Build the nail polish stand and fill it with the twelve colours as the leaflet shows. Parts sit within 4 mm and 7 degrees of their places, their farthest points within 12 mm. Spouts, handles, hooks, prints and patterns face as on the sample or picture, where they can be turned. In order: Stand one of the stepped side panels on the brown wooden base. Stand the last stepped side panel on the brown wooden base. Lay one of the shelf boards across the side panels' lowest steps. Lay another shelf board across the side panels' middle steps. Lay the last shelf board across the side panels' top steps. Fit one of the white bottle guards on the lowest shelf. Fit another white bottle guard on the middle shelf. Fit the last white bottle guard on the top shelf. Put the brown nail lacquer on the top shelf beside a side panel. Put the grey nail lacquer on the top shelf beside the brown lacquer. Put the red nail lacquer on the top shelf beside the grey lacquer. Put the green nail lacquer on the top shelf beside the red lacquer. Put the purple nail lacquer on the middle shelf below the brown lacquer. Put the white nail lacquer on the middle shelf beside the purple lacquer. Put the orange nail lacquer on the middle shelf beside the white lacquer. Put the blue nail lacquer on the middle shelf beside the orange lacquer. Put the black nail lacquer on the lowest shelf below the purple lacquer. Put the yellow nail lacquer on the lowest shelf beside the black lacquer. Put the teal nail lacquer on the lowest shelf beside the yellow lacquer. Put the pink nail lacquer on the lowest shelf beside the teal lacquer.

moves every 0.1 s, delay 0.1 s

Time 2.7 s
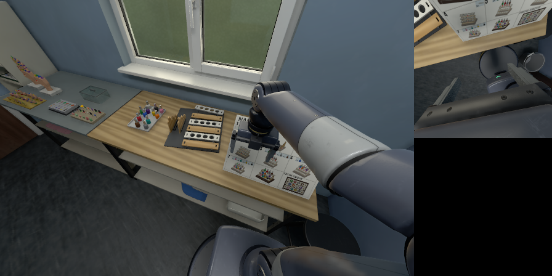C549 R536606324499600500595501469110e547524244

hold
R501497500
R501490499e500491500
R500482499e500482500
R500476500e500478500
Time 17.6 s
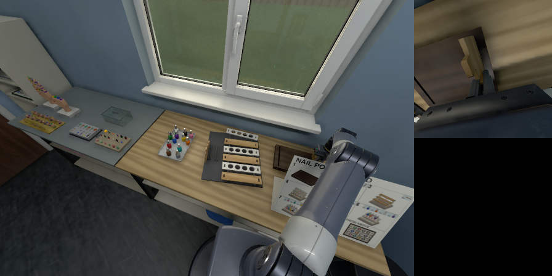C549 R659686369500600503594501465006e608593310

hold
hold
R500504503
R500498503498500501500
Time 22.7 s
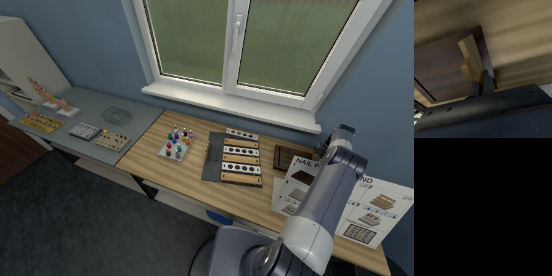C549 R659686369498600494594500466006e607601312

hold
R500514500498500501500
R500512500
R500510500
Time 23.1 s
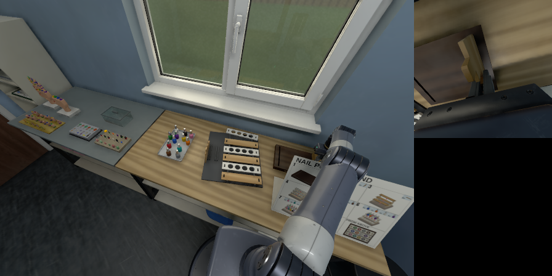C549 R659686369497600496594501466005e608600312

hold
hold
R499504500
R499499500496500501500
R499494500
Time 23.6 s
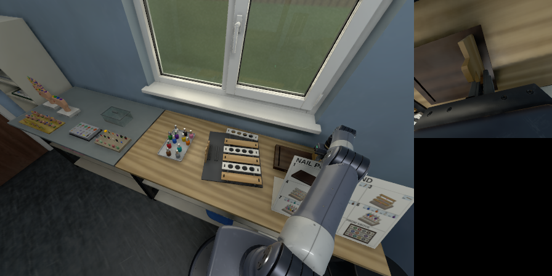C549 R659686368497600496594501466005e608600311

R499490500
R499486500498500500500
R500485499
R500490499
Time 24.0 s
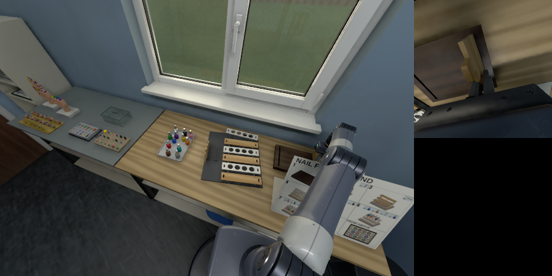C549 R658682368497600491594500466005e607601311

hold
R499500499
hold
hold
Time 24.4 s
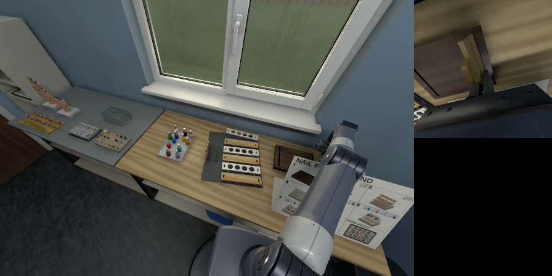C549 R659681368497600491594500466005e607601311

R499506499500500501500
R499512499499500501500
R500514499
R499513500
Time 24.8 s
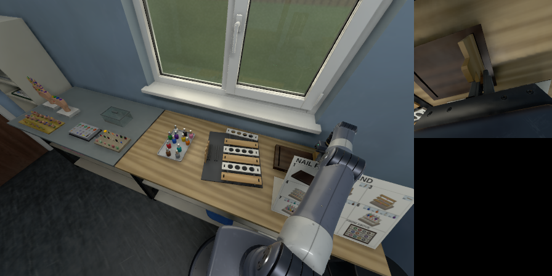C549 R658684368496599490594501466005e607606312

R499513500
R499515499
R499511499
R499505499
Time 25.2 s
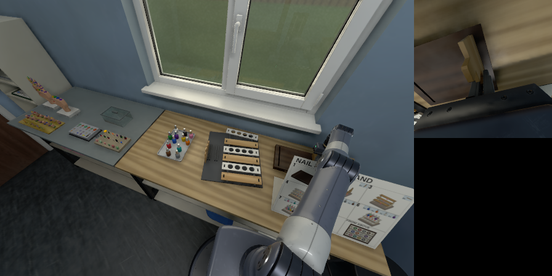C549 R659688368496599490594500466005e607609312

R499502499
R499500499
hold
hold
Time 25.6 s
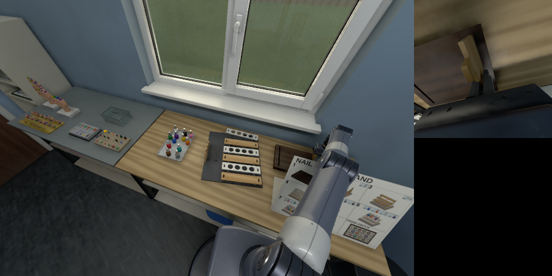C549 R659688368496599490594500466005e607608312

R499500499500500500525
hold
hold
hold
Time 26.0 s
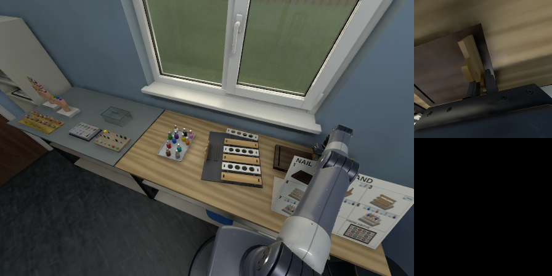C549 R658689368496599490594500466023e607608312

hold
hold
R499493499
R499482499
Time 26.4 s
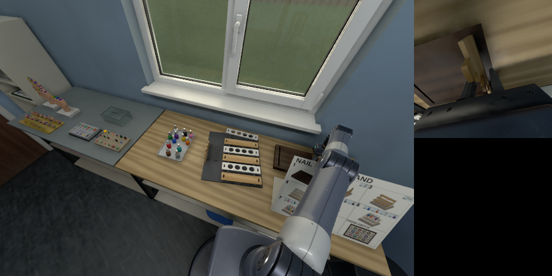C549 R658689368496599490594500466030e607607312

R496468500500498500500
R491456501500495500500
R480453502501488500500
R468459503501481500500
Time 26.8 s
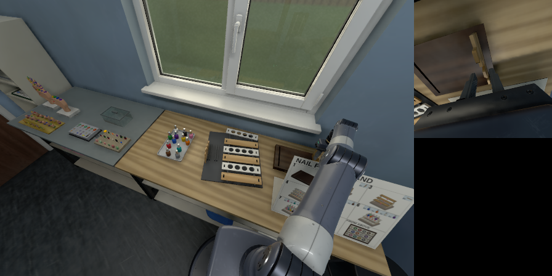C549 R656674369497599490596500472030e603591311

R459470505500476500500
R455483507500473500500
R454494507501472500500
R453499507501471501500
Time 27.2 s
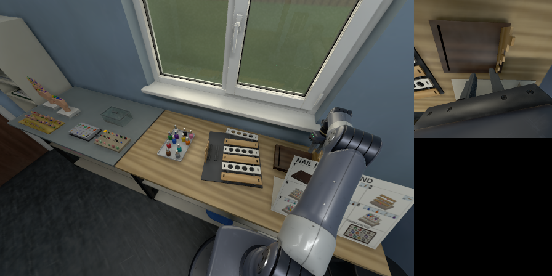C549 R638663371501600490600500509030e592572311

R453501507501472501500
R453502508501472501500
R454502507501472500500
R454503507501472500500
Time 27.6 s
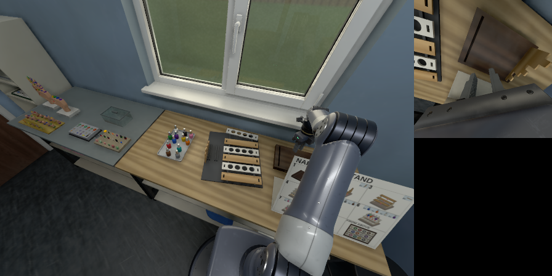C549 R620664374503600493589501545030e583566312

R453502507501472501500
R453502507500472501500
R454502507500472501500
R453503508501472502500
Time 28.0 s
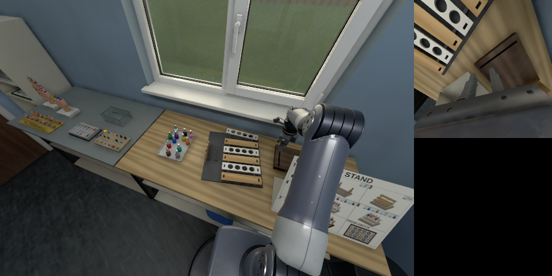C549 R600665377506600495562500578030e572560313

R453502507501472502500
R453502507501472501500
R453503507500472501500
R453503507500472501500
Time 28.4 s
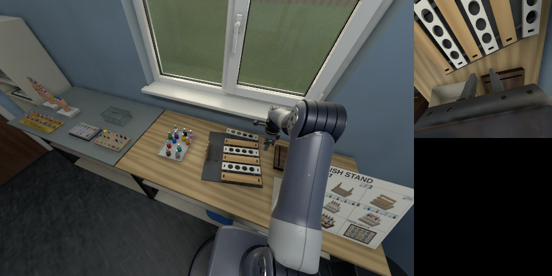C549 R579667381505600499524500597030e562558314

R453502507500472502500
R453502507500472502500
R453502507500472501500
R453502507500472501500
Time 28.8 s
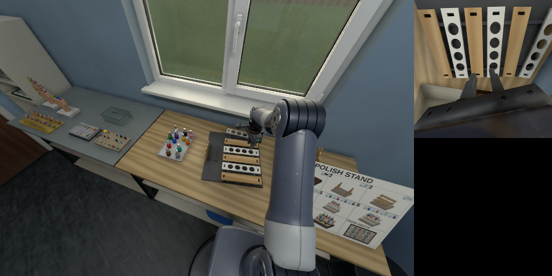C549 R556668384504600500476500597030e550559316

R452502507500471502500
R453503507500472502500
R453502507500472501500
R454502506500472501500
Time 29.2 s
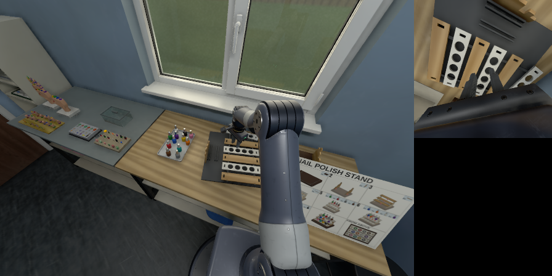C549 R537669387502600501442500581030e542561318

R453502506499472501500
R453502507499472501500
R455503506499472501500
R457502506500474501500
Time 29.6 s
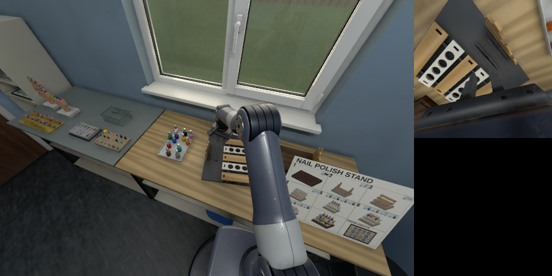C549 R514671390500600500411500545030e529568320

R463501505500477501500
R473501503499484501500
R484500501500491501500
R494499500500496501500
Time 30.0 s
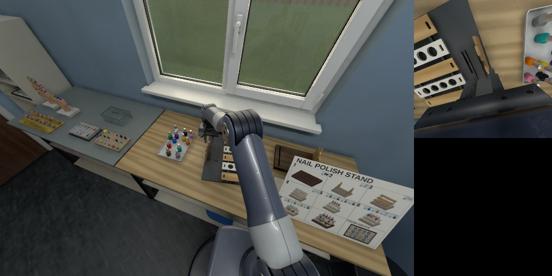C549 R500672392500600499401500516030e523573322

hold
R501500499500500500500
hold
R501505499
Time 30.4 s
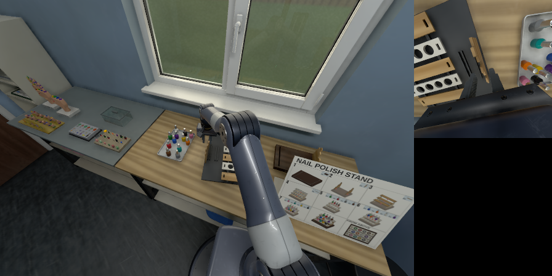C549 R499672392499600499401499514030e523573322

R502514499
R502523499
R501527499
R500526499
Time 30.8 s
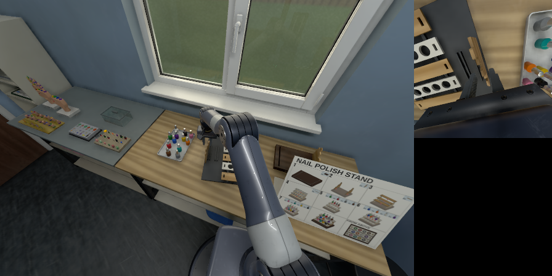C549 R499678392499600499401499514030e522576323

R500523499
R501515499
R501506499
R501500499501500500470
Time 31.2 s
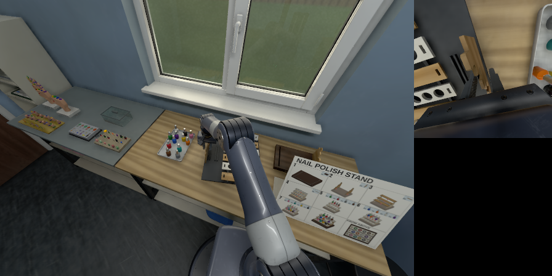C549 R499688392499600499401500514030e522582326

hold
hold
hold
hold
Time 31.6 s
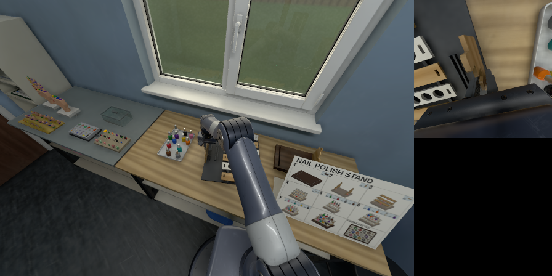C549 R499688393499600500401499514007e522582326

hold
hold
hold
R500494499
R500485499
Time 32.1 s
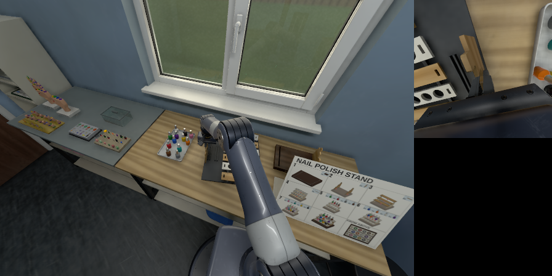C549 R499688393499600500401499514005e522581326

R503481498500503500500
R509484498500507500500
R517488498500513500500
R525492497500520500500
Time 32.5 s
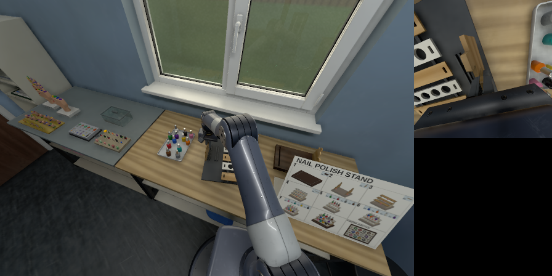C549 R502682392499600500402499522005e523578324

R530495497500525500500
R533497496500527500500
R534497496500528500500
R534498496500528500500
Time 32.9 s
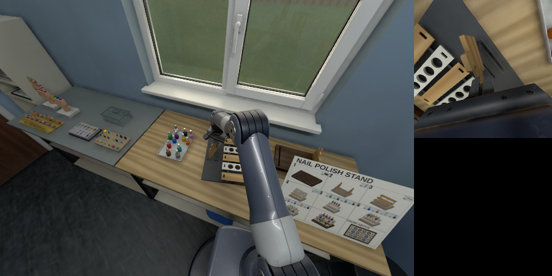C549 R516680391499600500420499561005e531572324

R534499497500528499500
R534499496500528499500
R533499496500528500500
R533499496500528500500
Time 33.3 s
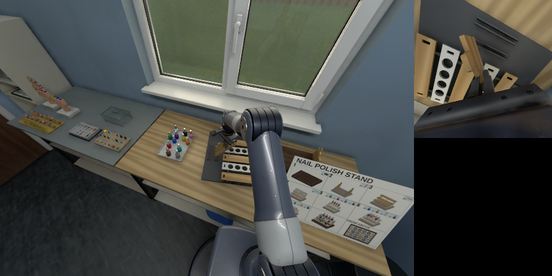C549 R529680390500600500448500586005e537570323

R534499497500528500500
R534499496500528500500
R534499496500528500500
R533499497500528500500
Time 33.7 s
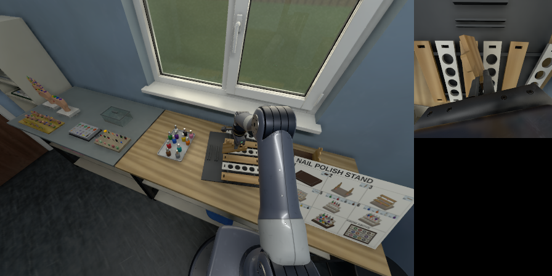C549 R546680390499600500494500600005e547569323

R534500496500528500500
R534500496500528499500
R534499496501528499500
R533499496501528500500
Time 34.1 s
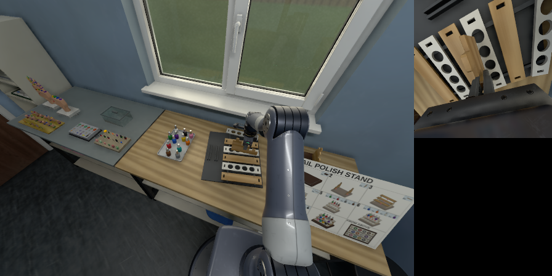C549 R560680389500600500536500593005e555568322

R533499496500528500500
R534500497500528500500
R533500497500528500500
R534499497500528500500
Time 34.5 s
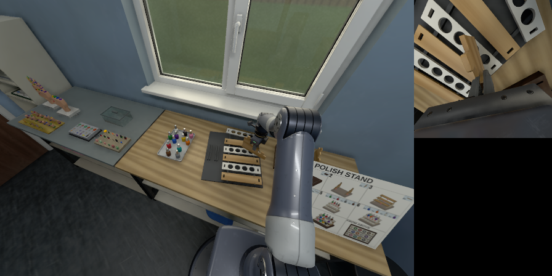C549 R573681388500600500568500574005e561569322

R534499497500528500500
R534499496500528500500
R533499496501528500500
R533500496501528500500
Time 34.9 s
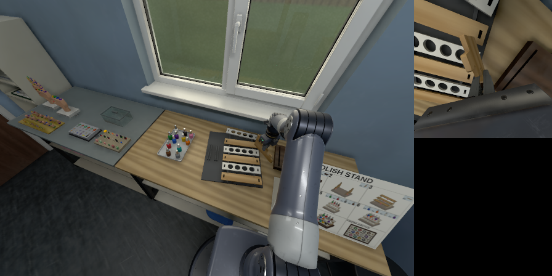C549 R588681387499600500592501539005e569571321

R533500497500528500500
R534499497500528500500
R533499496500528500500
R531500496500526500500
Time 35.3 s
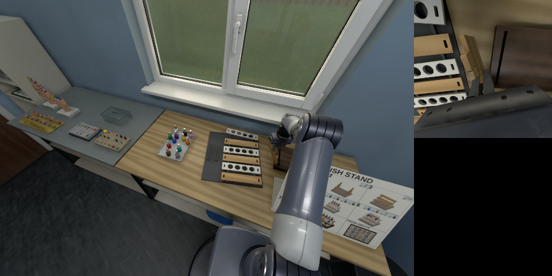C549 R602681386499600501600501497005e576574320

R527500497500522499500
R520499498501517499500
R511499499501510500500
R505499499500504500500
